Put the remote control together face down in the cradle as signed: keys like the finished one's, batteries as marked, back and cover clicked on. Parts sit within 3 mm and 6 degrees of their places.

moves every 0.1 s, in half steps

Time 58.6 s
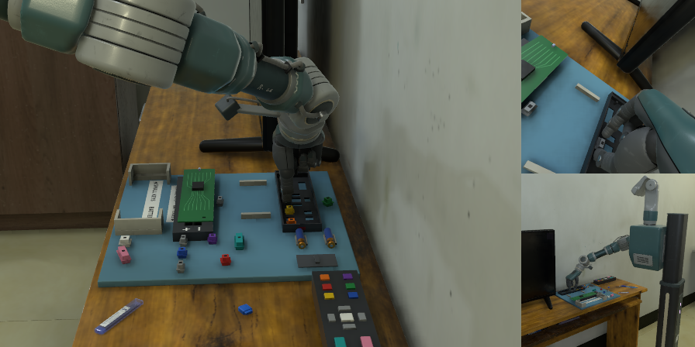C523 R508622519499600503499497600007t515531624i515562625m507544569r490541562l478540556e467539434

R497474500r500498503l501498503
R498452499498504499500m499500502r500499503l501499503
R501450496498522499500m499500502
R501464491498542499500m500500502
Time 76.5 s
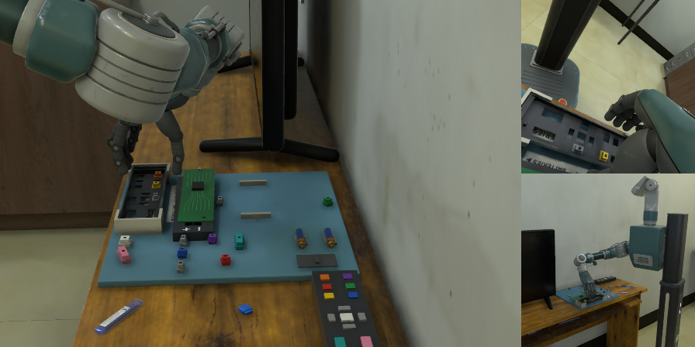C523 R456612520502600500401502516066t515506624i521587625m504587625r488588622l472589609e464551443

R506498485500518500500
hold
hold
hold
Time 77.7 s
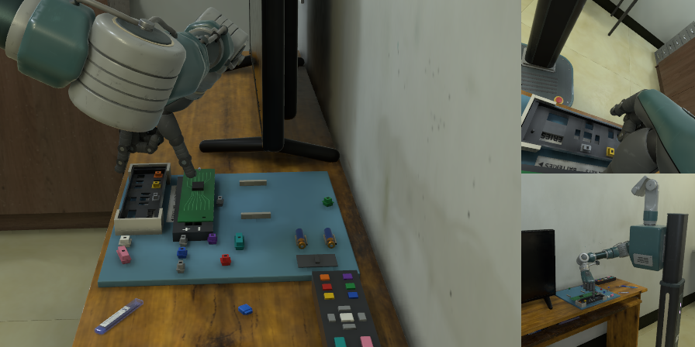C523 R457611518502600500403502524069t515488623i515602625m506544575r489540568l478539563e464551439

Rt500501500i500499500r501500497l501501496
R503498492500508500500t500507501i500493500
R509498480499520502500t500512501i500490500r500500499e497494466
R515500469499530502500t500515501i500492499e494494449
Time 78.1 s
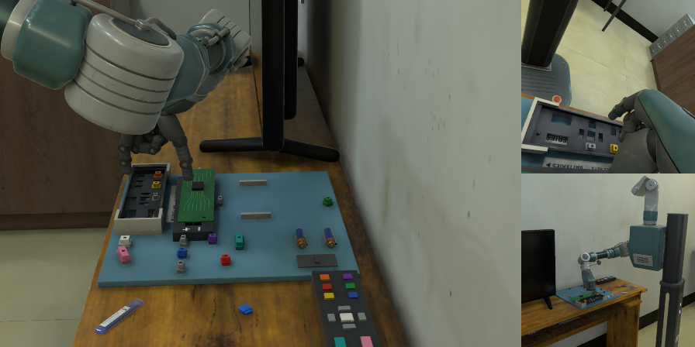C523 R459611516501600499406501533055t515497624i515592626m506544574r490540566l479539560e463550436

R514500466500532503500t500513500i500491499e490496444
R513500468502532501500t500513500i500488500
R515498469500532500500t500513500i500487500
R516500470500534500500t500512500i500488500
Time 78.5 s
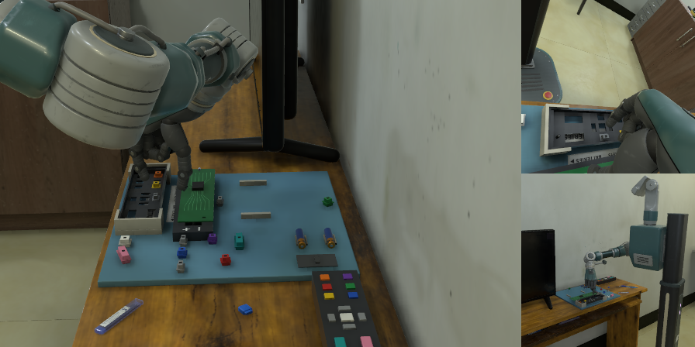C523 R462611508500600499416500554032t515514624i515578625m506544574r490540566l479539560e461550425

R515500469502534501500t500510500i500488500
R514500466502532501500t500509500i500488500
R516498467502532501500t500509500i500490500
R515498469502532501500t500510500i500495500
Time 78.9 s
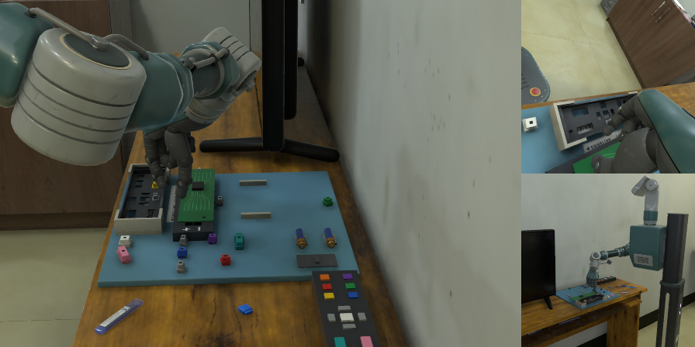C523 R466611502499600501431499573014t515525624i515564625m506543574r490540566l479539560e457549414

R515500469502532501500t501508498i501490497
R516500467502532501500t500499500i500499500
R516500467502532501500t500501500
R513498468502532501500t501515496i502487496m500500498r500500499l500500499e478484458
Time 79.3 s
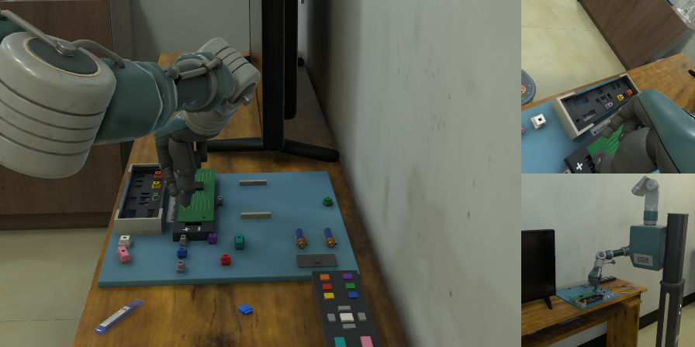C523 R469611495498600502450497586008t515529624i516562625m506543574r490540566l479539560e452548404

R513500468502532501500t500500501i500501500m499500500r500500501l500499500
R513500468502532501500t499498501m500500501r500500501
R514500466502532501500m500500501
R515500469500532500500t500498500i499504501
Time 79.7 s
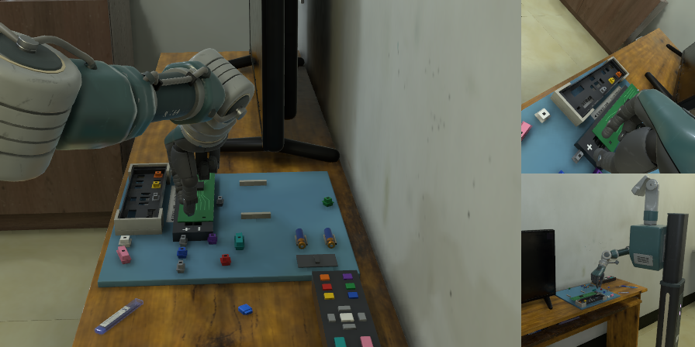C523 R472611488498600504471496596007t515531624i516562625m506544574r490540566l479539560e447544395

R515502469500532500500
R515506469503530500500
R515510469503530500500
R509520477501522498500
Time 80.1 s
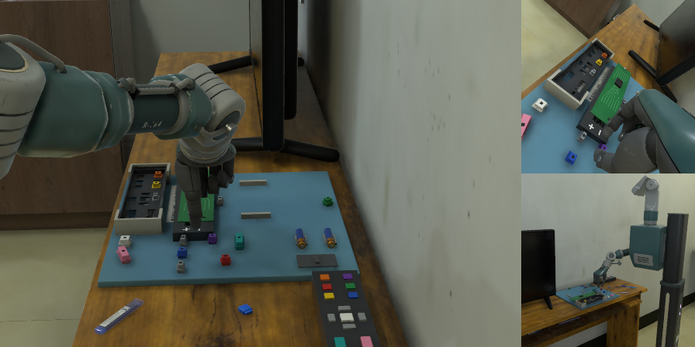C523 R476613481499600505493495600007t515531624i515563625m506544574r490540566l479539560e442542389

R502524490500512500500
R500520497
R499508502
hold
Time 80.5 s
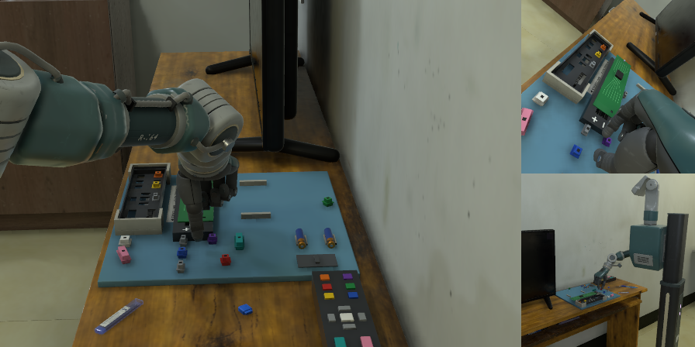C523 R476617480499600505496495600007t515531624i515563625m506544574r490540566l479539560e441543388

hold
R496518502
R495536504
R494532515
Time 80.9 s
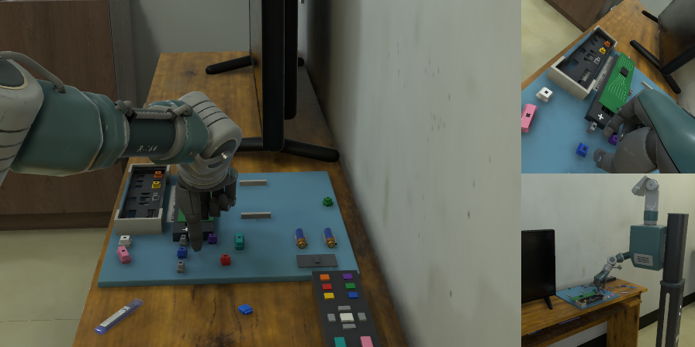C523 R476621480499600505496495600007t515531624i515563625m506544574r490540566l479539560e441545389

R497512525
R497502529e514504515
R498498528
R501482516
